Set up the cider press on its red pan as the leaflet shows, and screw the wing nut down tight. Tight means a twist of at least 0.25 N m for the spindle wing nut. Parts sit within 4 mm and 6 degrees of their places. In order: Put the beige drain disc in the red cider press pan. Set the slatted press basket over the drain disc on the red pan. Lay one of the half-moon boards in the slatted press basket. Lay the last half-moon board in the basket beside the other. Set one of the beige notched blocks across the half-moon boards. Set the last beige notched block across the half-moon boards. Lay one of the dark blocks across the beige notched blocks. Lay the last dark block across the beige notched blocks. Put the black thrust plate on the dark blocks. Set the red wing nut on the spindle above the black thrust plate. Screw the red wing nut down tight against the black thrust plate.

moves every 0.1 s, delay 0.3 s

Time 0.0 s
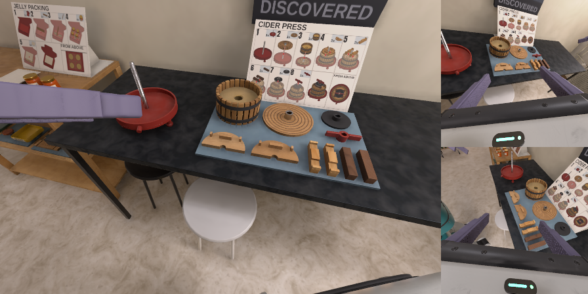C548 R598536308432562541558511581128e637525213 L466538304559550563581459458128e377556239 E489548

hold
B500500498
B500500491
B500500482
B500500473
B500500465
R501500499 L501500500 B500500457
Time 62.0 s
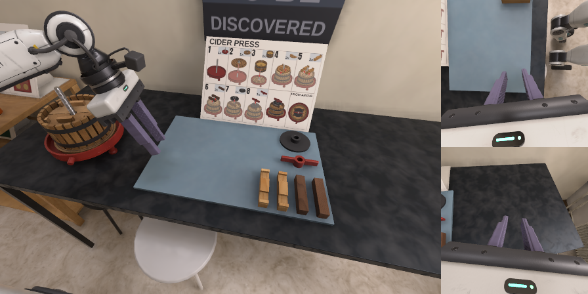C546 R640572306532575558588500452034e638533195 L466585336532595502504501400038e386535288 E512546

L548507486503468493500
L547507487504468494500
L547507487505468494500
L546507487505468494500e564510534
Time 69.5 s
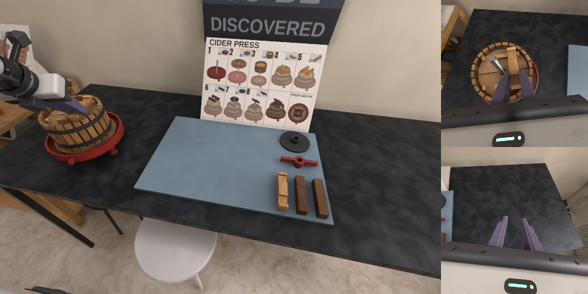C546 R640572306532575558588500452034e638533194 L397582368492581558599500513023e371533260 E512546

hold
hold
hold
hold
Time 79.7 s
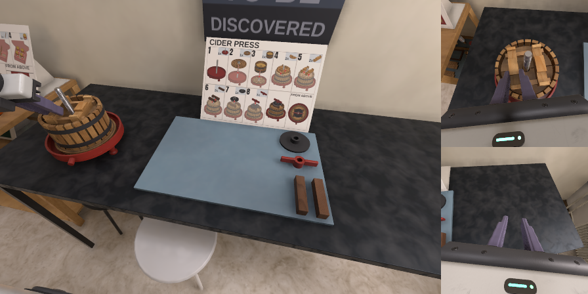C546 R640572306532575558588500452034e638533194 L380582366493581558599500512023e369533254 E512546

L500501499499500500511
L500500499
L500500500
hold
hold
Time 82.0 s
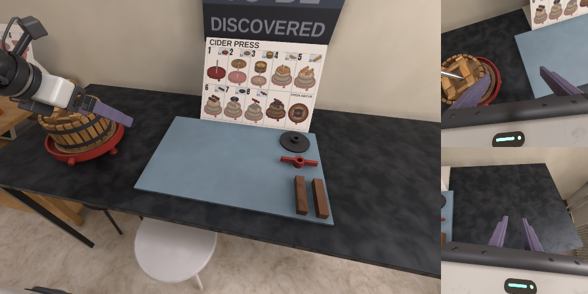C546 R640572306532575558588500452034e638533194 L434572349521581555593501463128e370532258 E512546

R500501500500500500500 L565512484499522499500
Re499496498 L565511484500523499500
L564513484500523499500
L564514484500523499500
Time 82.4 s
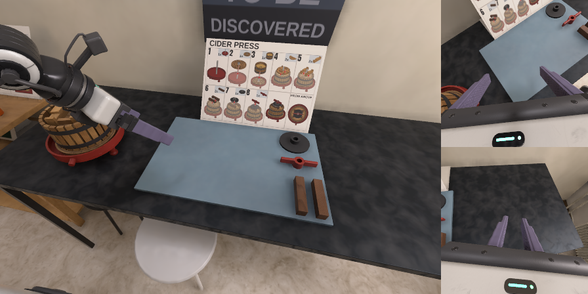C546 R640573306532575558588500452034e638534195 L463577343538581544575501434128e375530272 E512546

R500500500 L564514484500523499500
L563514484500522499500e543504537
L562515484500522499500e547503534
L562516484500522499500
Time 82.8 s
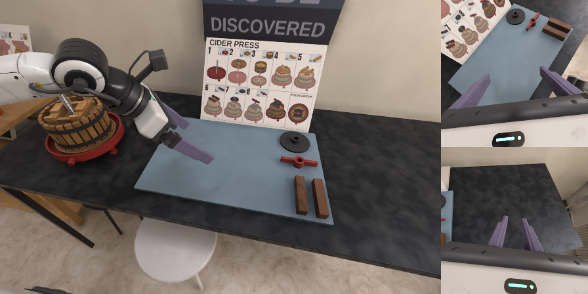C546 R640572306532574559588500452034e638533195 L492582336551581528548500412128e388529290 E512546

L561516484501522500500
L561515485501522499500
L559516486500520499500
L554518487500514499500
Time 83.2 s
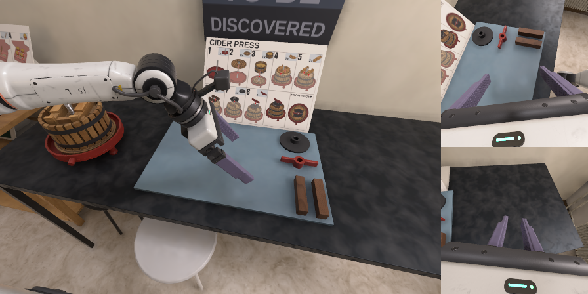C546 R640572306532574559588500452034e638533194 L520589329558581509515499401128e408532305 E512546

L547518489500509499500
L535519493501504500500
L522517497
L510510500
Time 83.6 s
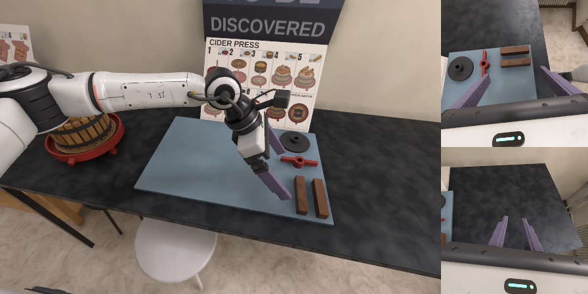C546 R640572306532574559588500452034e638533194 L545596323558581491486499401128e433538313 E512546

L503503501
L500501501500500499500
hold
hold
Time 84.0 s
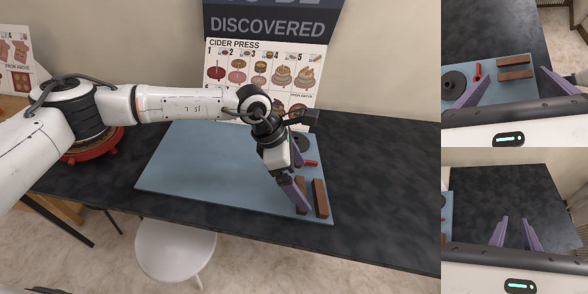C546 R640572306532574559588500452034e638533194 L556602321557581490482500402128e444542314 E512546

hold
hold
L503508499
L506517498
L508522498
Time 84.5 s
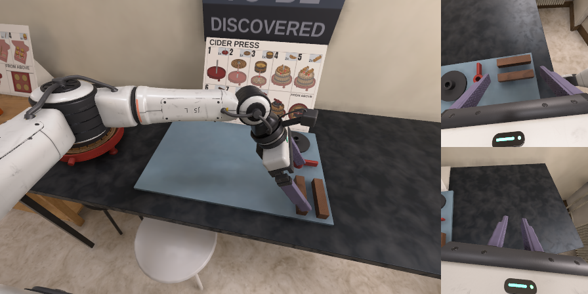C546 R640572306532574559588500452034e638533194 L557603321558581490482500402128e444542314 E512546

L507521499
L505517499
L504511500500500500460
L502506500500500500460
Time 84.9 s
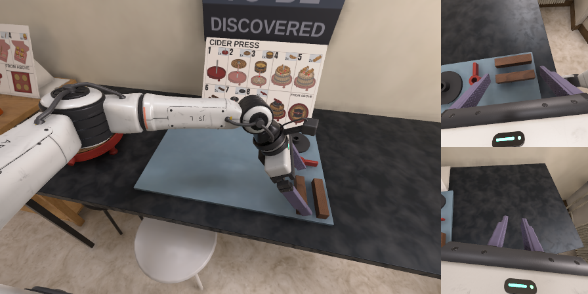C546 R640572306532574559588500452034e638533194 L559609321558581489482500402128e446546314 E512546

L500502500500499500460
L500501500500499500460
L500500500500500501490
L500500500500500501490
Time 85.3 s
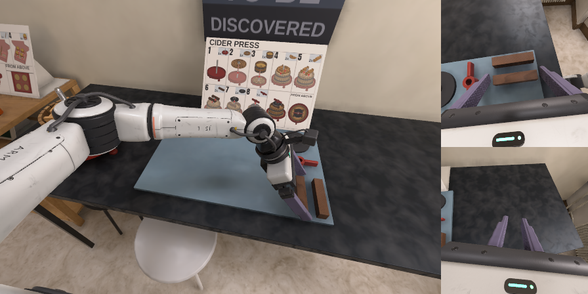C546 R640572306532574559588500452034e638533194 L560614320558581489482500402117e448549313 E512546

L500500500500500500490
hold
hold
hold
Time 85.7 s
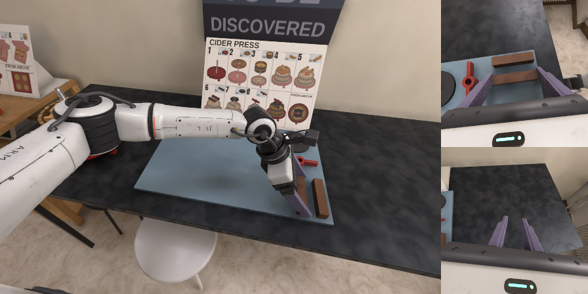C546 R640572306532574559588500452034e638533194 L560614320557581490483500401109e449548313 E512546

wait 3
L497490501
L492480502e491486503
L477478507500497500500
L461482511500494500500
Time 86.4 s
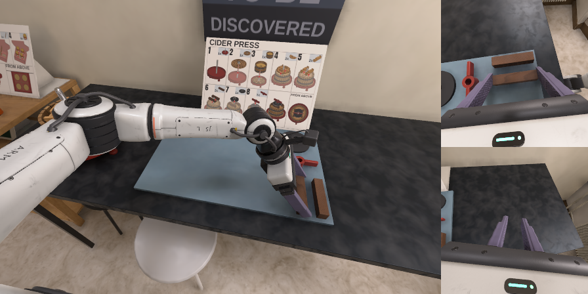C546 R640572306532574559588500452034e638533194 L560614320558581490483500402109e449548313 E512546

L450484515500489500500
L446484517499484500500
L443485518499481500500
L441485518500479500500
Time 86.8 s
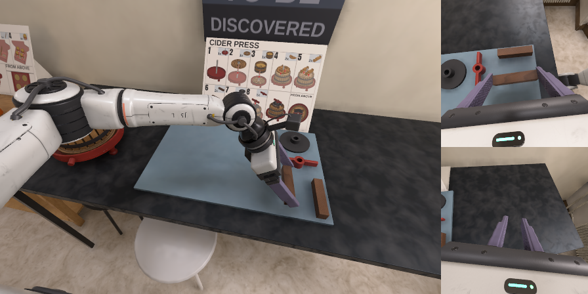C546 R640572306532574559588500452034e638533194 L548605324558581494490501401109e438543314 E512546

L439484519500478501500e446484478
L439484520499477501500e451485475
L438484520499477501500e454490471
L438485519500477500500e458494468
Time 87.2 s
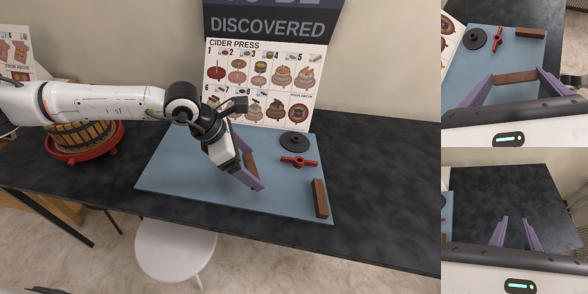C546 R640572306532574559588500452034e638533194 L522598331558581512520501402109e413537308 E512546

L437484519500477500500e462494466
L437484520500477501500e467494466
L437484520499477501500e469497465
L437485519500477500500e473498464
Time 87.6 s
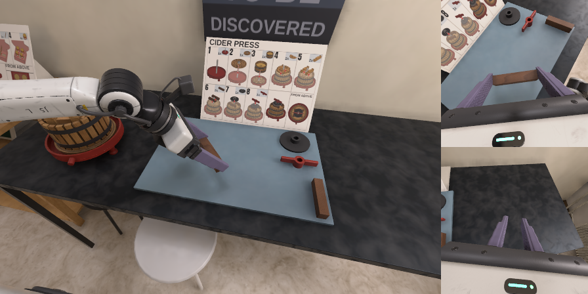C546 R640572306532574559588500452034e638534194 L495591339551581531552500415109e393532295 E512546

L436484519500477500500
L436484519500477501500
L436484518500477501500
L436484518500477501500
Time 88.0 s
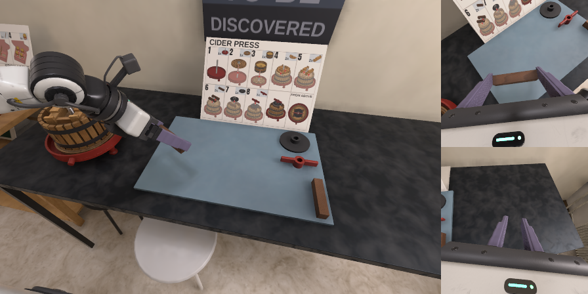C546 R640572306532574559588500452034e638533194 L467584347537581546578500437109e379530279 E512546

L436484518500477500500
L436484517500477500500
L435485516500477501500
L436486516500478501500
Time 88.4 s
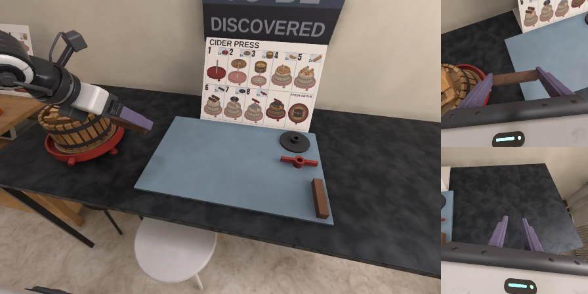C546 R640572306532574559588500452034e638533194 L439577354519581556595500467109e373531266 E512546

L439489515500482501500
L443494512500486501500
L450499509500491501500
L458504507500495500500
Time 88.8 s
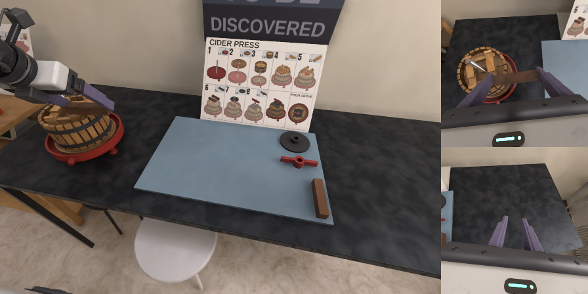C546 R640572306532574559588500452034e638533194 L411570360500581559600500500109e370531260 E512546

L472505505501498500500
L485504504
L494504503
L498505503
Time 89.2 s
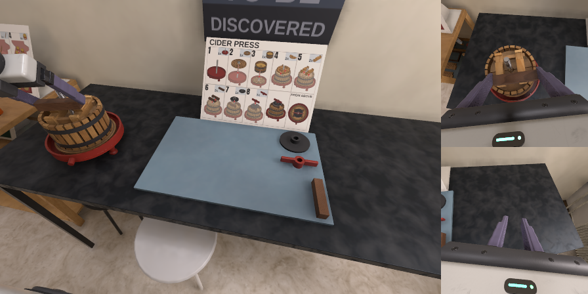C546 R640572306532574559588500452034e638533194 L390571364493581558599500512109e370532256 E512546

L500506503
L500506502
L500504500
hold
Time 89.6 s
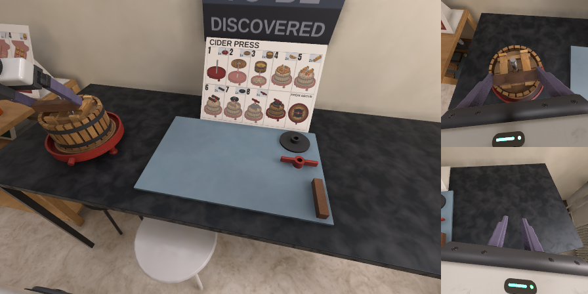C546 R640572306532574559588500452034e638533194 L388572365493581558599500512109e369532255 E512546

hold
hold
L502501501
L502502501
L502503501
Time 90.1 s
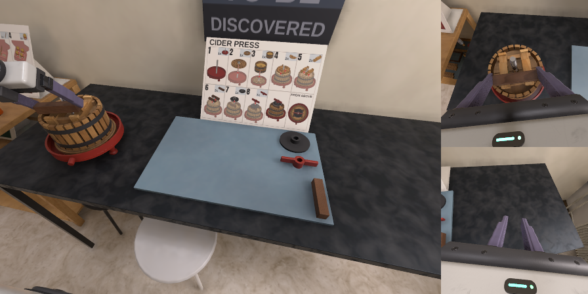C546 R640572306532574559588500452034e638533194 L388574365493581558599500512109e369532255 E512546

L501503500
L501504500
L500505500
L500506500
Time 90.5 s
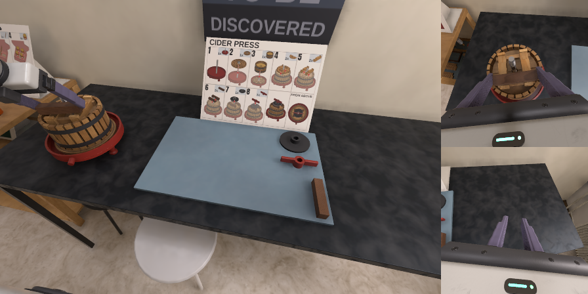C546 R640572306532574559588500452034e638533194 L389575366493581558599500512109e369532256 E512546

L500506500
L500503500500499500500
hold
hold
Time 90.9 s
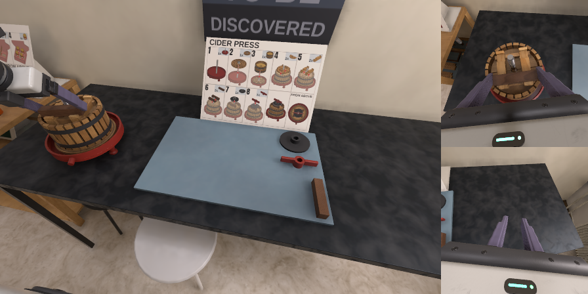C546 R640572306532574559588500452034e638533194 L389578366493581558599500512109e369532256 E512546

L500500500499500500514
hold
hold
hold
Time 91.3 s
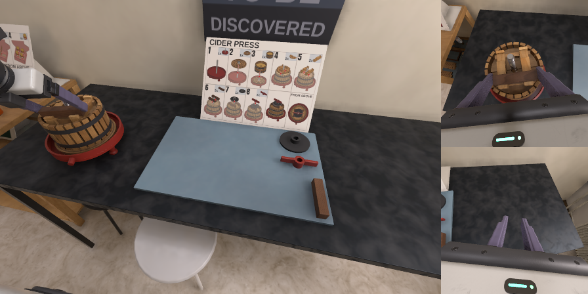C546 R640572306532574559588500452034e638533194 L389578366493581558599500512109e369532256 E512546

hold
hold
hold
hold
